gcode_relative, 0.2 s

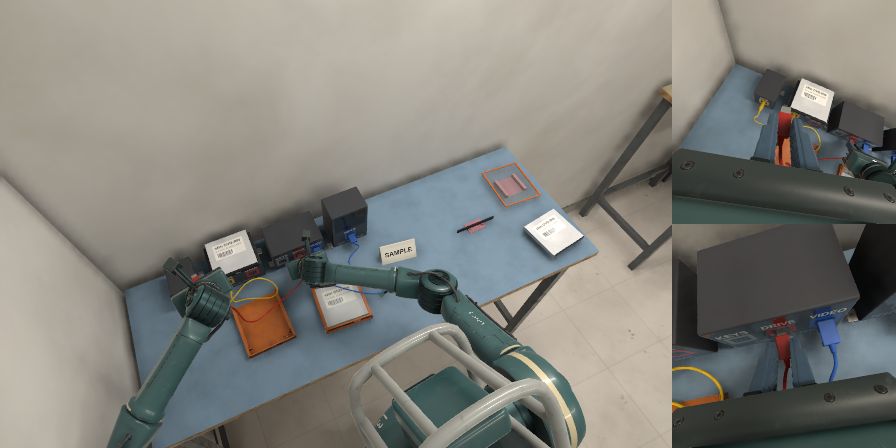R 657 28 54, 63 0 -78, -1 -100 0, 16. L 553 288 323, 69 14 -71, 20 -98 0, 16. Base. Camera 22 151 1196, 52 -19 -83, -40 -91 -4

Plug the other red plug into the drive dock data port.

T1 G91 G1 X3.7 Y0.1 Z0.1 A0.0 B0.0 C0.0 S0.0
T2 G91 G1 X0.0 Y0.0 Z0.0 A0.0 B0.0 C0.0 S0.0
